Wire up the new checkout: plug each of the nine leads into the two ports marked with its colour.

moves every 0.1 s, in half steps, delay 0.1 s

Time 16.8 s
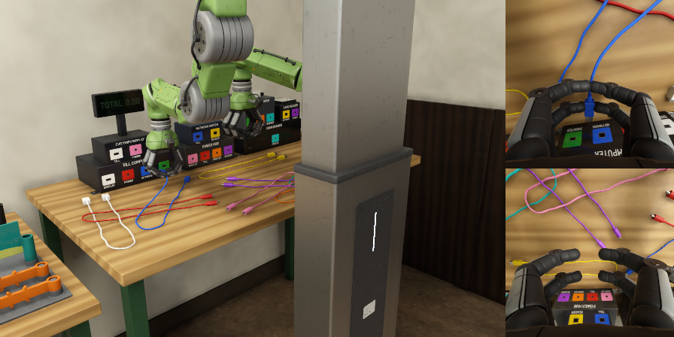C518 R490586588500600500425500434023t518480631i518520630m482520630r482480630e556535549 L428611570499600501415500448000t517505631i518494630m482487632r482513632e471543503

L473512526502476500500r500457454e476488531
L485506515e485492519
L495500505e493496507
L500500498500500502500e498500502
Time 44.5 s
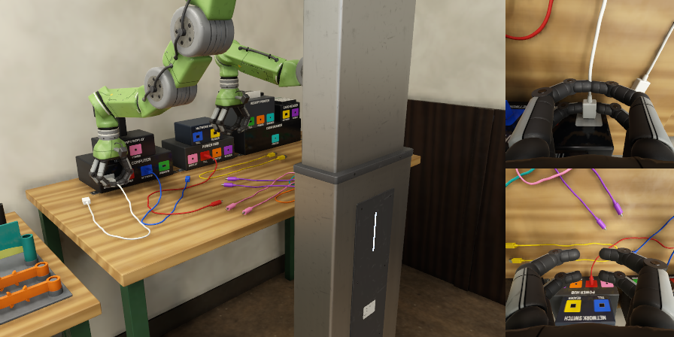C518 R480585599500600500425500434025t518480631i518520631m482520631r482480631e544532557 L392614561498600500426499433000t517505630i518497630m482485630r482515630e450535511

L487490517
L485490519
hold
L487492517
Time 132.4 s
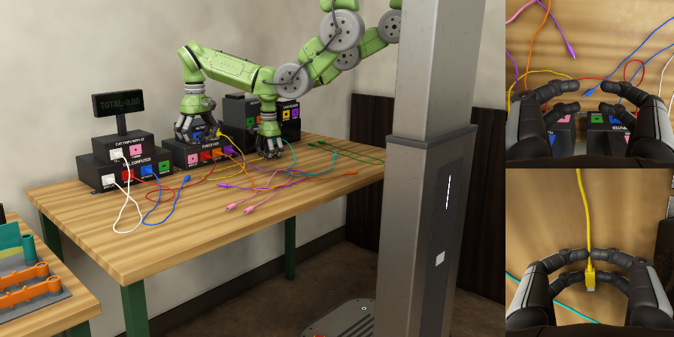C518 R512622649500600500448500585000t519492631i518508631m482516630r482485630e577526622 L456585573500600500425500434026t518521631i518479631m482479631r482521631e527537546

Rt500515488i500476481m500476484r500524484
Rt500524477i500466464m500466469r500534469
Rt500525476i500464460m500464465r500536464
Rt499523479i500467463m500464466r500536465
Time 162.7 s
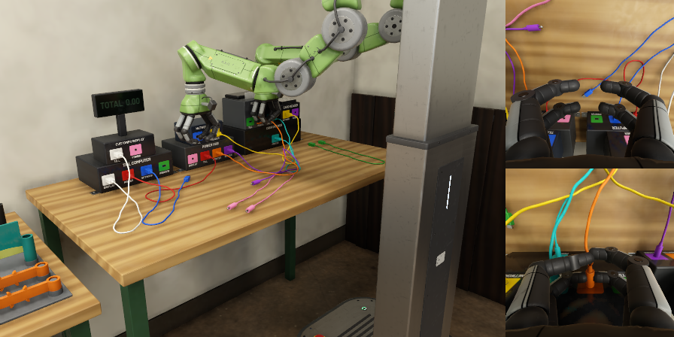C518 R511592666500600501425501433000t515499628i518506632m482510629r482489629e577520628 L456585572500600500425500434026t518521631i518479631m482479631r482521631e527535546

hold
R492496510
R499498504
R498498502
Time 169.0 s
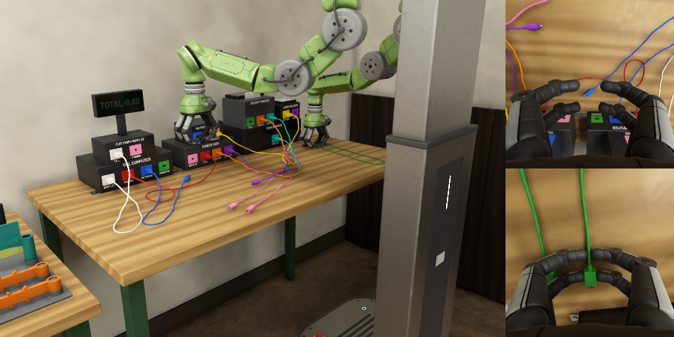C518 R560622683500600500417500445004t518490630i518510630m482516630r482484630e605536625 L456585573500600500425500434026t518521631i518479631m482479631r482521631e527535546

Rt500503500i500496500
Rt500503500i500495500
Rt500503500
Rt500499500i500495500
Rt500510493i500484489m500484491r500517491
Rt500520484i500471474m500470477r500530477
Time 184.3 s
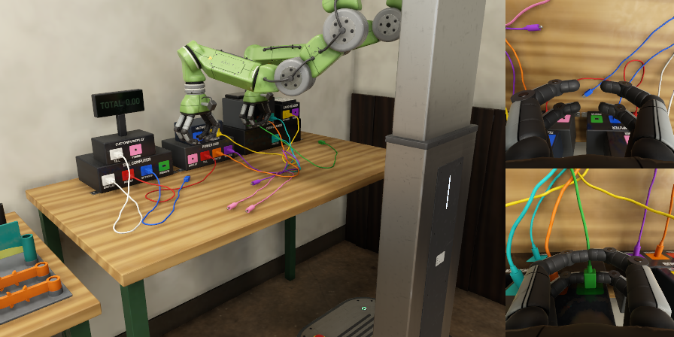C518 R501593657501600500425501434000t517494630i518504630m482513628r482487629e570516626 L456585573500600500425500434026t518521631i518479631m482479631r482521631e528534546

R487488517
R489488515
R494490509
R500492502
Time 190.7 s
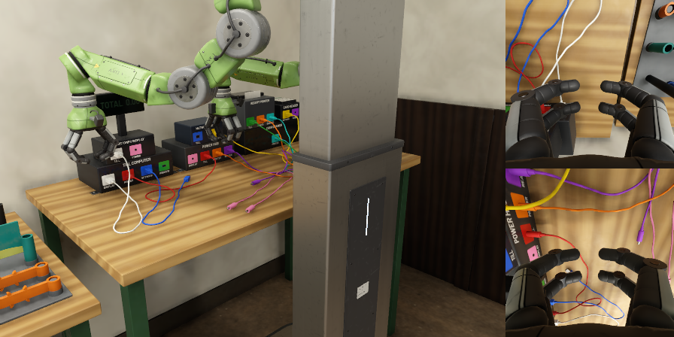C518 R474593599500600500572500431024t519480631i518520631m482520631r482480630e546532572 L391586529500600500424500435026t518521631i518479631m482479631r482521631e465535508

hold
R520506490
R538516476
R556530464
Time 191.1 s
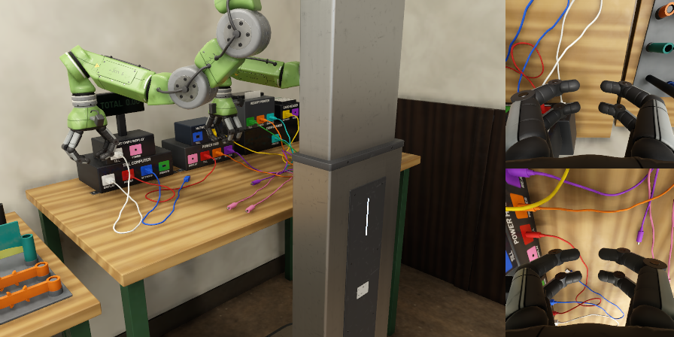C518 R475593598500600499572500431024t519480631i518520631m482520631r482480630e547533571 L391585529500600500424500435026t518521631i518479631m482479631r482521631e465535508

R569542458
R575550455500498500500
R575550457
R569548460500498500500
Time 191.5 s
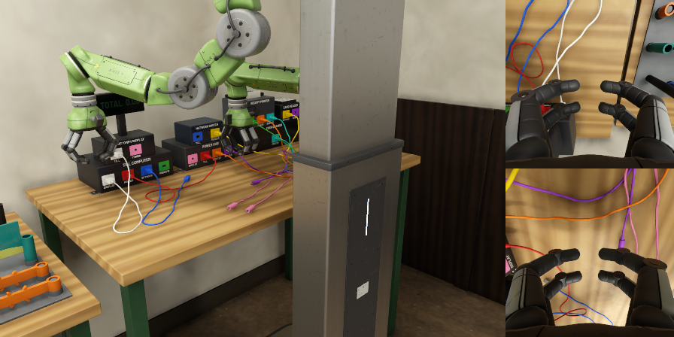C518 R488601590500600500572500431024t519480631i518520631m482520631r482480630e562535566 L391585529500600500424500435026t518521631i518479631m482479631r482521631e465535508

R560542464
R549534470
R536524477
R518510488
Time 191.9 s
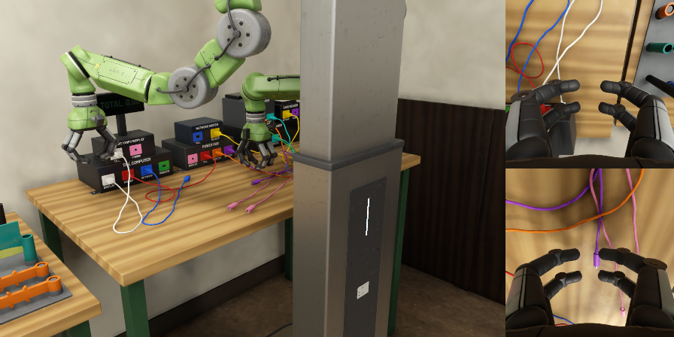C518 R501611582500600500573500432024t519480631i518520631m482520631r482480630e575535563 L391585529500600500424500435026t518521631i518479631m482479631r482521631e464535508

R507502496
R502500500
hold
hold
hold
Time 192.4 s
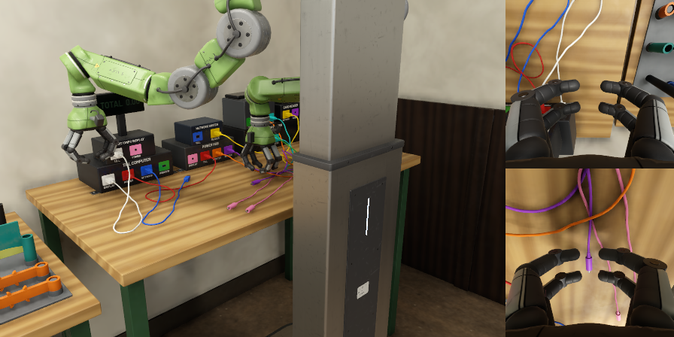C518 R504612581500600500573500432024t519480631i518520631m482520631r482480630e577535562 L391585529500600500424500435026t518521631i518479631m482479631r482521631e465535508

R498516500500488502500
R495532503502478502500t500503500i500497500m500497500r500503500
R496542503502484500500t500504498i500496498m500496498r500504498
R500542500500494500500t500510496i500487494m500487494r500513494
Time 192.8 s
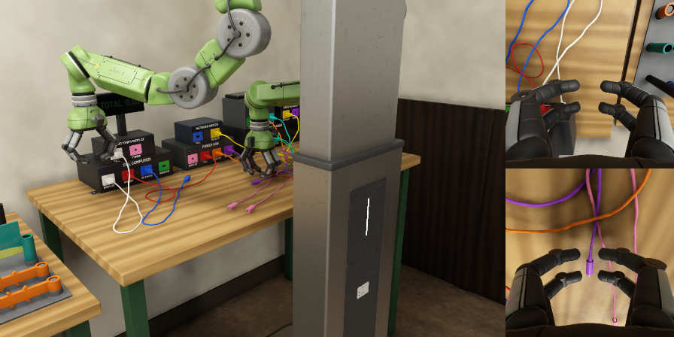C518 R503617581500600501579500439021t519481631i518519631m482518631r482481630e576536563 L391585529500600500424500435026t518521631i518479631m482479631r482521631e465535508

R502534500t500502499i500497499m500497499r500503499
R502520500t500506498i500490496m500490496r500509496
Rt500496502i500506503m500505503r500495503
R502504500i500506503m500506504r500494504
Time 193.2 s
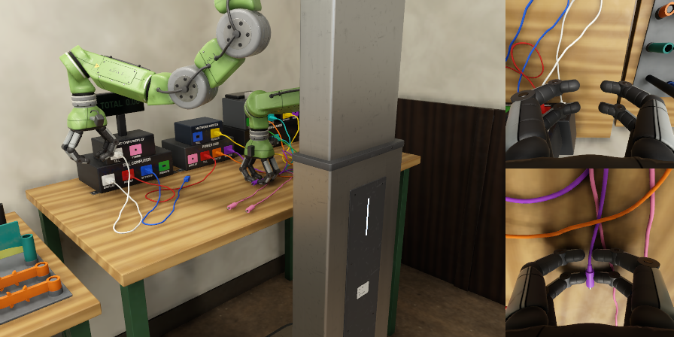C518 R503623581500600500580500440006t519488628i518510627m482512627r482488627e574538563 L391585529500600500424500435026t518521631i518479631m482479631r482521631e465535508

Rt500499503i500502504m500504504r500496504
Rt500504502i500498503m500502502r500498502
Rt500505501i500497501r500499501
Rt500505500i500495500
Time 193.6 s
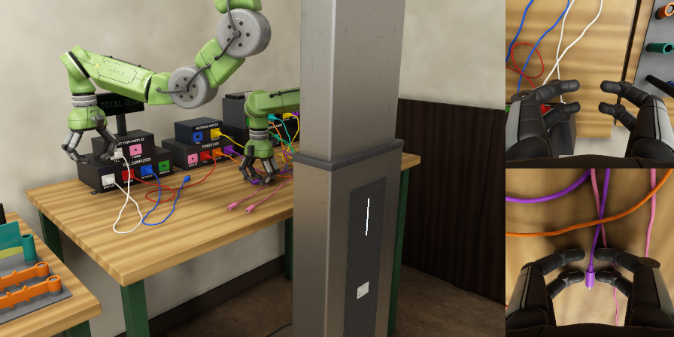C518 R502622582500600500580500440009t519488630i518513630m482515630r482484630e574538563 L391585529500600500424500435026t518521631i518479631m482479631r482521631e465535508

Rt500504500
Ri500496500
Rt500503501i500496501
hold
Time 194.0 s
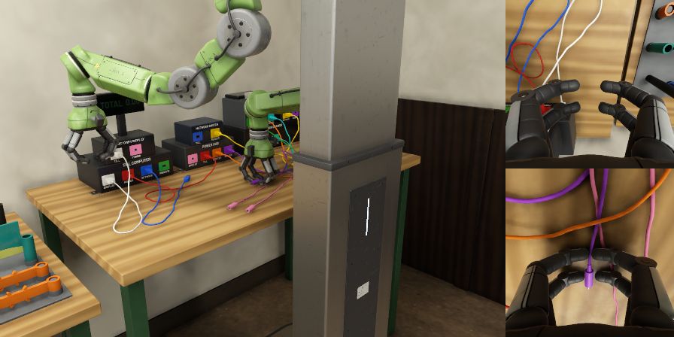C518 R502622581500600500580500440002t519492630i518510630m482515630r482484630e574538563 L391585529500600500424500435026t518521631i518479631m482479631r482521631e465535508

Rt500503500i500500501
Rt500503500
Rt500503500
Rt500504500
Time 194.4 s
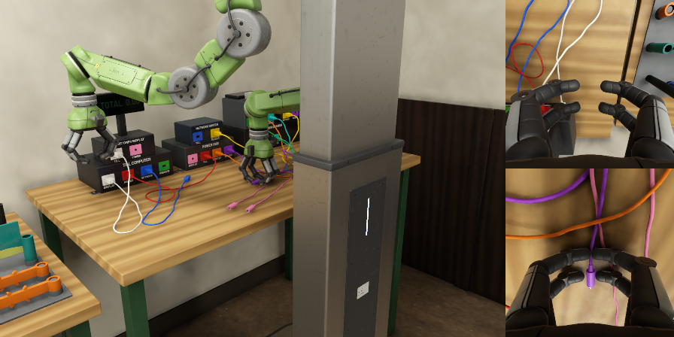C518 R502622582500600501580500440000t519494631i518511631m482516630r482484630e574538563 L391585529500600500424500435026t518521631i518479631m482479631r482521631e465535508

hold
hold
Rt500504496i500490495m500491496r500509496
R505506497t500515487i500475481m500475483r500525483
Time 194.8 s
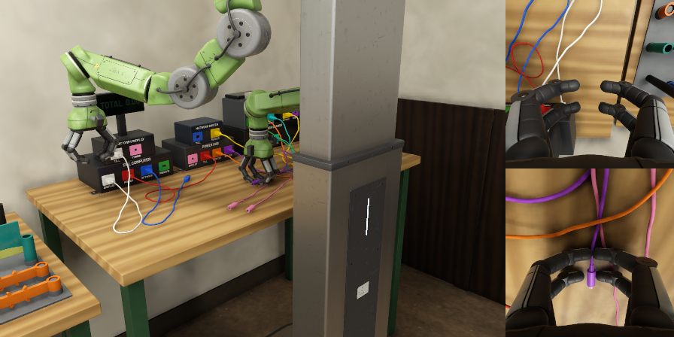C518 R502622582500600501580501440000t519496631i518511631m482516631r482484631e574538563 L391585529500600500424500435026t518521631i518479631m482479631r482521631e465535508

Rt500523477i500465465m500465468r500535468
Rt500524476i500464463m500466467r500534467
Rt500522479i500465467m500467470r500534470
R500498500
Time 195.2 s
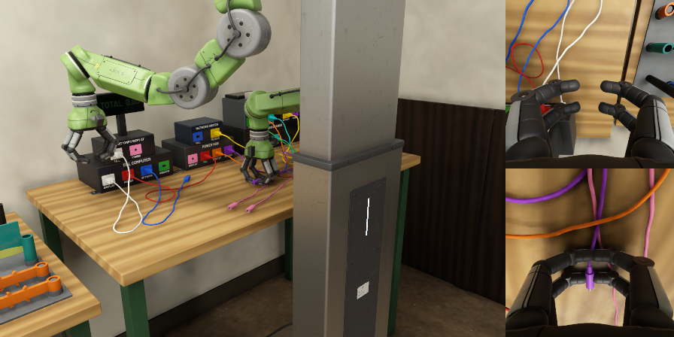C518 R503623581500600500580500440000t519499627i518508627m482510627r482489627e574538563 L391585529500600500424500435026t518521631i518479631m482479631r482521631e465535508

R500492500
R500482500
R502472500t499522479
R502468500i500465466
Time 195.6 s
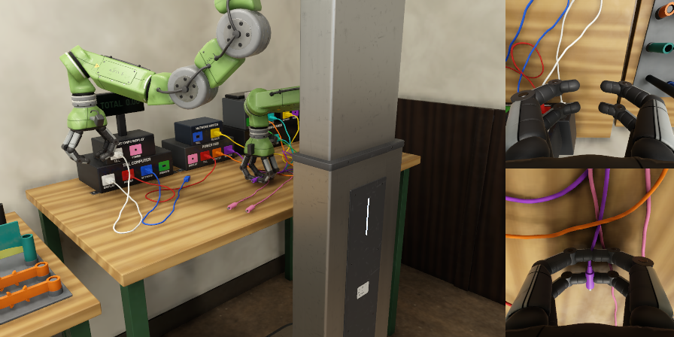C518 R502620581500600500580500440000t519499628i518508628m482510627r482489627e575538563 L391585529500600500424500435026t518521631i518479631m482479631r482521631e465535508

R504468499m500466470
R502478500t500523478
Rr500534470
hold
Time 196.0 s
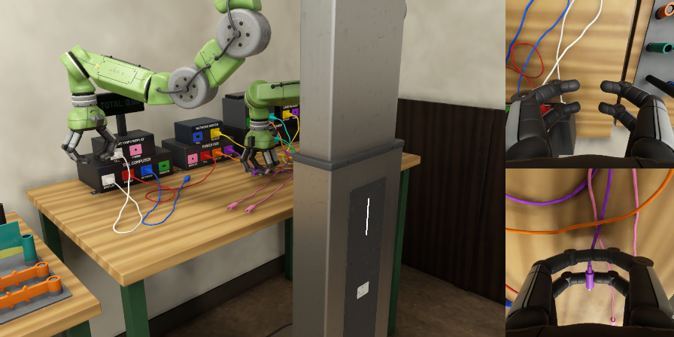C518 R503615581500600500580500440000t519499628i518508628m482510627r482489627e576536563 L391585529500600500424500435026t518521631i518479631m482479631r482521631e465535508

R500500500
Rm500466469
hold
hold
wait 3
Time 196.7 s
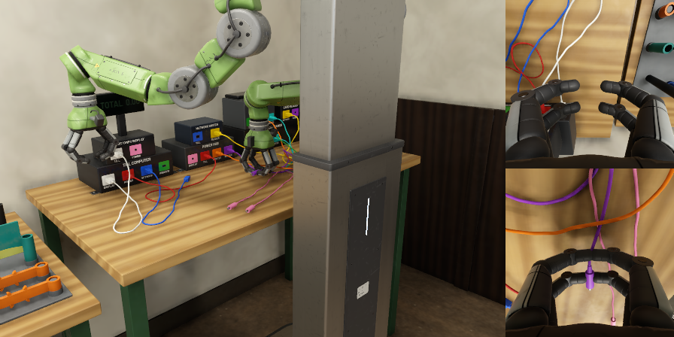C518 R503615581500600500580500440000t519499628i518508628m482510627r482489627e576536563 L391585529500600500424500435026t518521631i518479631m482479631r482521631e465535508

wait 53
R505480515500504500500
R509460535500508500500
R511442555500520500500
R512432571500532500500
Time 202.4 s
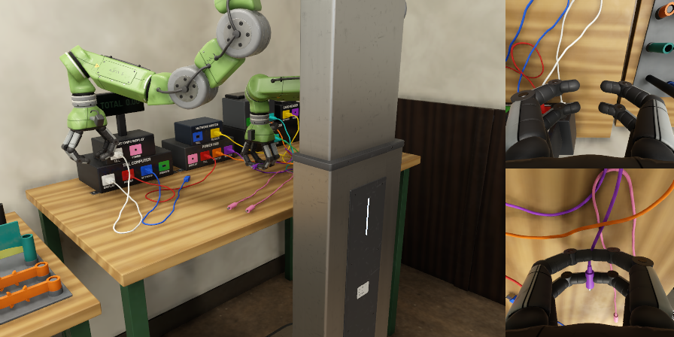C518 R504610586500600500577500436000t519499628i518508628m482510627r482489627e576535562 L391585529500600500424500435026t518521631i518479631m482479631r482521631e465535508

R506428582500540500500
R501432589502544498500
R492442595502546498500
R485450599500546500500
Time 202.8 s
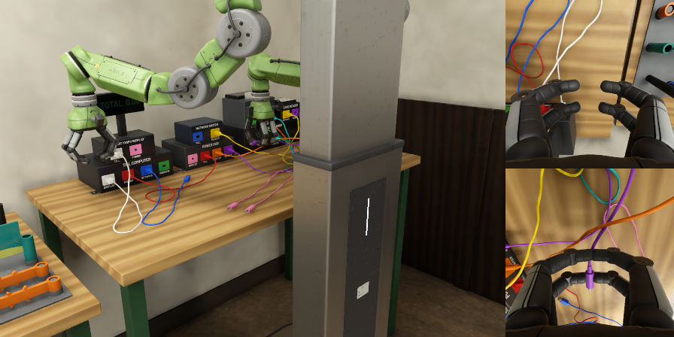C518 R504595604500600500555500416000t519499628i518508628m482510627r482489627e570533561 L391585529500600500424500435026t518521631i518479631m482479631r482521631e465535508

R484456603500546500500
R488460604502544500500
R496466605502544500500
R509472604502542500500
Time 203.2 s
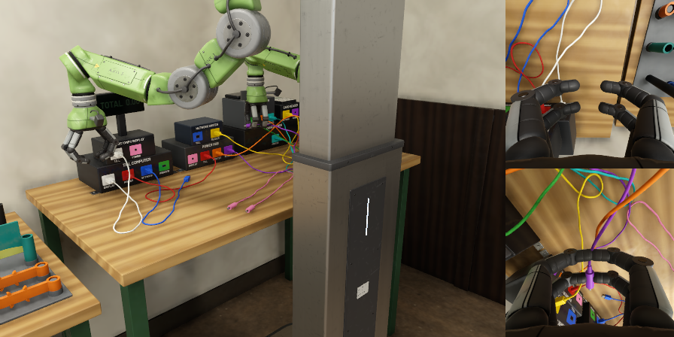C518 R501586627500600500524500403000t519499628i518508628m482510627r482489627e556530570 L391586529500600500424500435026t518521631i518479631m482479631r482521631e465535508

R532482600502536500500
R555490591502530500500
R576496577502524500500
R591498566502522500500
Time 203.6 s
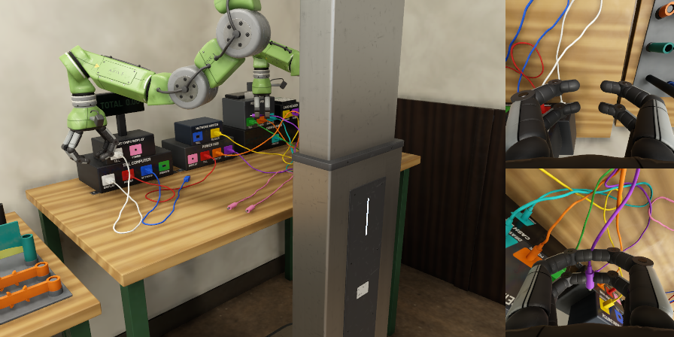C518 R508583648500600499498499400000t519499628i518508628m482510627r482489627e550528582 L391586529500600500424500435026t518521631i518479631m482479631r482521631e465535508

R599500556502528500500
R602502549502534500500
R604506542502538498500
R604508541502542498500
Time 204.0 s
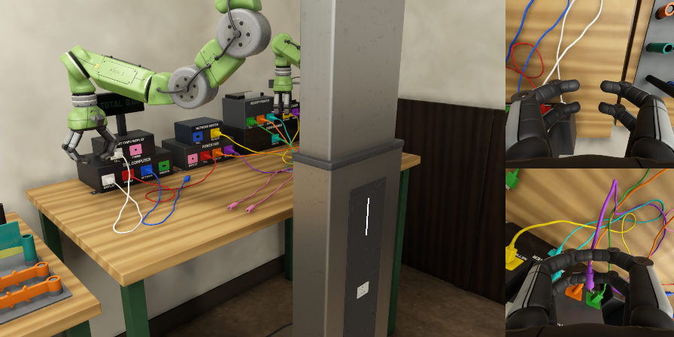C518 R529583660499600500476500403000t519499628i518508628m482510627r482489627e553527587 L391585529500600500424500435026t518521631i518479631m482479631r482521631e465535508

R602512543502544498500
R599516548500546498500
R589518560500546500500
R575522569502544500500
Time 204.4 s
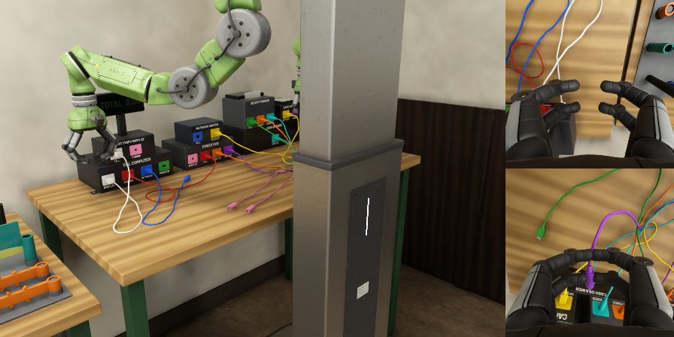C518 R550586670500600499446499416000t519499628i518508628m482510627r482489627e557527593 L391585529500600500424500435026t518521631i518479631m482479631r482521631e465535508

R540524576502536498500
R505522578502528498500
R487516566502518498500
R480508545
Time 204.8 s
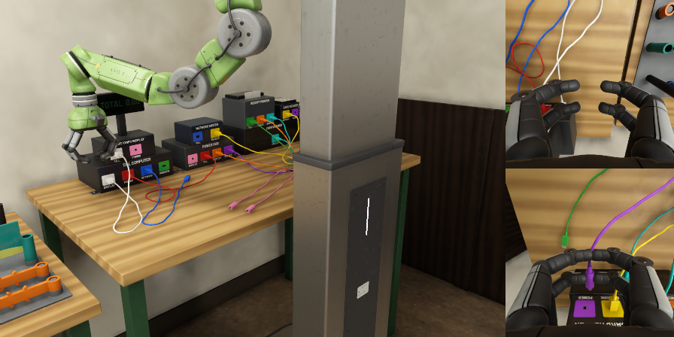C518 R557591687500600499427499432000t519499628i518508628m482510627r482489627e559524608 L392585529500600500424500435026t518521631i518479631m482479631r482521631e465535508

R486502521
R495498503
hold
R499498496502500502500
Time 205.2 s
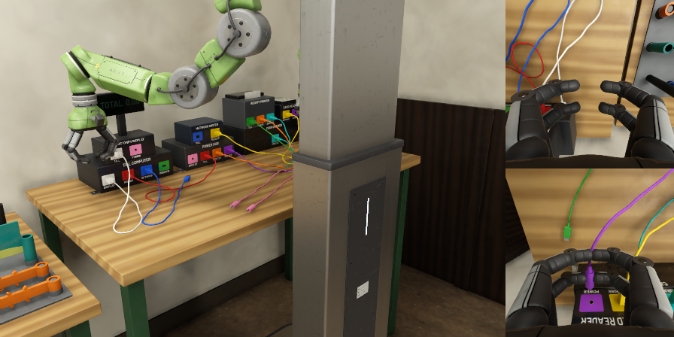C518 R555592691501600499426500433000t519499628i518508628m482510627r482489627e558522615 L391585529500600500424500435026t518521631i518479631m482479631r482521631e465535508

hold
hold
hold
hold
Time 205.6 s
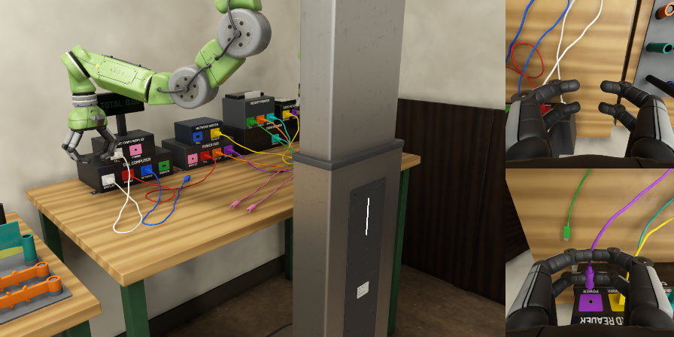C518 R555592691500600500426500433000t519499628i518508628m482510627r482489627e558522614 L391585529500600500424500435026t518521631i518479631m482479631r482521631e465535508

R500498498
hold
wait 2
R491498508
R483498516500500498500
